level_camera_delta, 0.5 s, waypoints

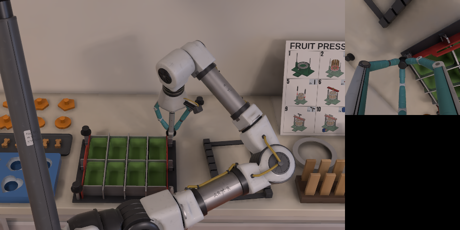R 26 1074 1129, 0 97 24, -89 11 -45, 16, tips 0 -14 199, 12 7 199, -13 7 199. Base. Camera 1980, 2 67 74, 100 -3 0

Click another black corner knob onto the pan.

R500520500500500499499t500523491i475486489m527485487 B500500500
